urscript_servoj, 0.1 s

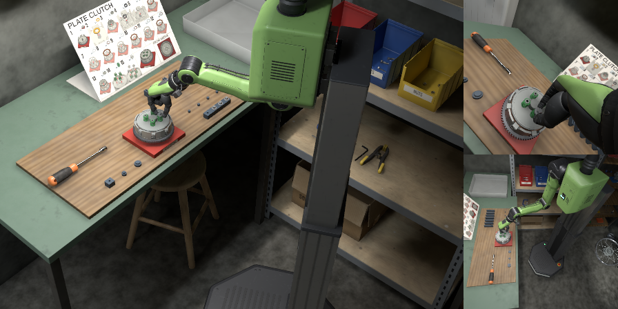R joints -5 9 107 -66 16, 459 -222 972, 0 0 -100, 98 -21 0, 6, tips 14 32 125, 15 62 126, 7 44 70, -10 40 62. Torso joints 930. Base. Camera -80 1304 2317, 14 -71 -69, -97 -22 4
servoj([-0.0861, 0.1628, 1.8720, -1.1588, 0.2749])
rq_move(240)
set_thumb([0.014, 0.032, 0.125])
set_index([0.015, 0.062, 0.126])
set_middle([0.007, 0.044, 0.070])
set_ring([-0.010, 0.040, 0.062])
set_torso([0.930])
set_base([0.000, 0.000, 0.0000])

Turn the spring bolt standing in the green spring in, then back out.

servoj([-0.0854, 0.1626, 1.8708, -1.1586, 0.2748])
rq_move(238)
set_thumb([0.014, 0.029, 0.125])
set_index([0.015, 0.065, 0.126])
set_middle([0.007, 0.044, 0.071])
set_ring([-0.010, 0.041, 0.063])
set_base([0.000, 0.000, -0.0002])
